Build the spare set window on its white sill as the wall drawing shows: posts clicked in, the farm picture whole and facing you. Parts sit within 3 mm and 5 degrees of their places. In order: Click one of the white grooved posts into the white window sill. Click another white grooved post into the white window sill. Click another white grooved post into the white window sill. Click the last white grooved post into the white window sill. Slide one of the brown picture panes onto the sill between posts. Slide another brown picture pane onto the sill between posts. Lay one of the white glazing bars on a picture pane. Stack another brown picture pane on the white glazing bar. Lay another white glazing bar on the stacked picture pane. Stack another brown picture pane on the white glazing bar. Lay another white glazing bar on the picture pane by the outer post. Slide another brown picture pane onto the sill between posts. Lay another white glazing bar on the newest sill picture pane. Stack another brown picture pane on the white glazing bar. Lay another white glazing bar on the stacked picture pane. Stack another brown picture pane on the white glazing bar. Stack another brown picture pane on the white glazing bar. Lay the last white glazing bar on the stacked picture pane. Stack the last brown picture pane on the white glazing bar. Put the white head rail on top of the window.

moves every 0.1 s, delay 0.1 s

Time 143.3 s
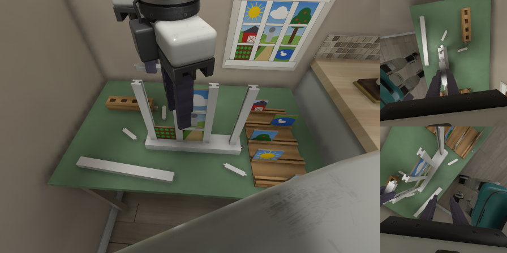C553 R497561303501600500542500409040e571487309 L479560341500600500507500600017e440503278 E480553

R494514508505492497500
R492519511506488496500 L500501500
R491523513508486494500 L500505500
R490524515509485494500 L500510499
R489524515509485494500 L500515499
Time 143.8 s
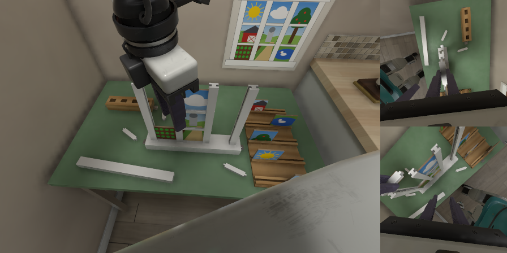C553 R492571309508599514561506421040e559489311 L479562341500600500507500600017e439504278 E480553

R489524515509485494500 L500518499
R489523515509484495500e475503499 L500515500
R489523515509484495500 L500509500
R489523514509485494500 L500504500
R488523515509485494500 L500502500
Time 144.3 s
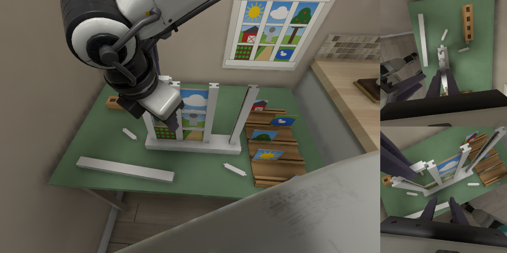C553 R486585317513593533582509444040e545492312 L479569341500600500507500600017e437506279 E480553

R489523515509485495500
R489523515509485495500
R490524515508484494500
R491523515508484494500
R492522515509485495500
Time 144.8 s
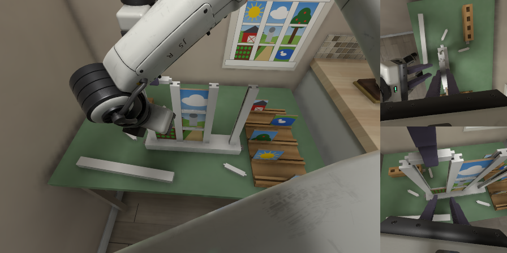C553 R481598326511585551596505472040e533498311 L479569341500600500507500600017e437506279 E480553

R493521515509486495500
R495518513507488496500
R497514511505490497500
R500508510505494498500
R501503510506498499500
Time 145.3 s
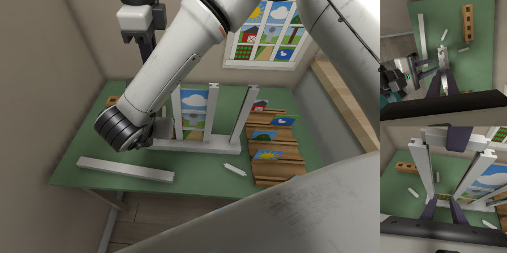C553 R478606333505577563600500492040e526503311 L479569341500600500507500600017e437506279 E480553

R501500512506499499500
R501499513506500499500e497505501
R501498511506500500500e499508503
R500499508505500500500e500509504
R500499504
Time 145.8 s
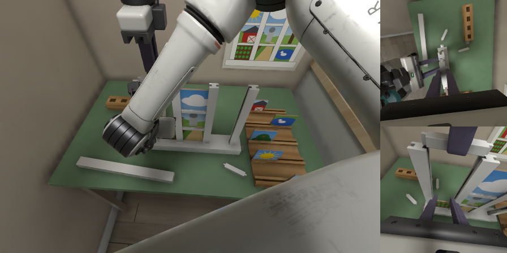C553 R479606338506570571600500492040e525506311 L479569341500600500507500600017e437506279 E480553

hold
hold
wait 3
L500501500500501500500
L500504500
L500506500
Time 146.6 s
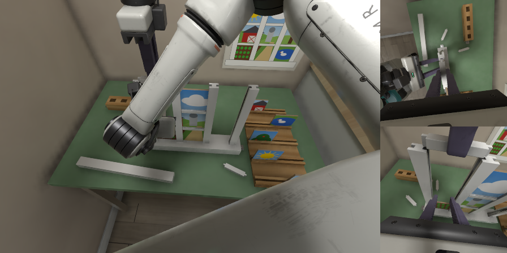C553 R479606339506570572600500492040e525507311 L479570341500600500508500600017e437507279 E480553

L500506500
L500504500
hold
hold
hold
L500506500
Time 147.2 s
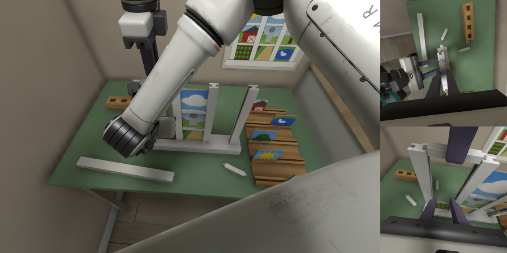C553 R479606339506570572600500492040e525507311 L479571341500600500508500600017e436507280 E480553

L500515500
L500528500
L500538500
L500544500
L500544500
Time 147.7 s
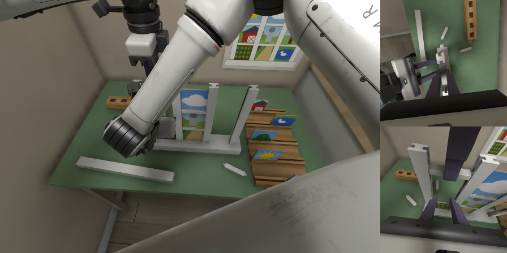C553 R479606339506570572600500492040e525507311 L479585341500600500508500600017e434515282 E480553

L500536500501500499500
L500527500501500499514
L500517500
L500510500
L500505500
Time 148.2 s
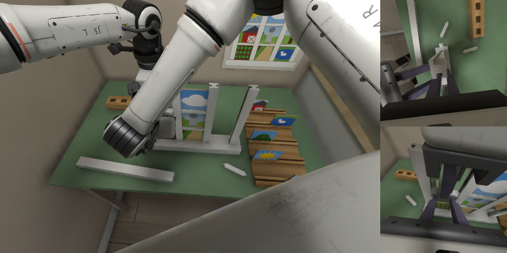C553 R479606339506570572600500492040e525507311 L479601341501600500508500600017e433521283 E480553

hold
hold
hold
hold
hold
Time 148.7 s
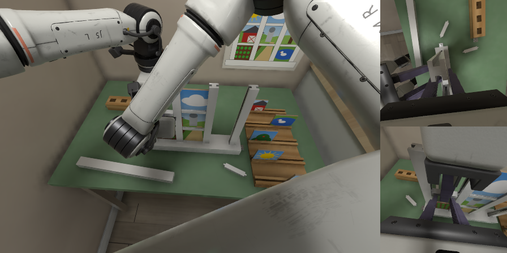C553 R479606339506570572600500492040e525507311 L479602341501600500508500600031e433522283 E480553

hold
hold
hold
R501508500499500500500 L500493500
R501517501498500500500 L500487501
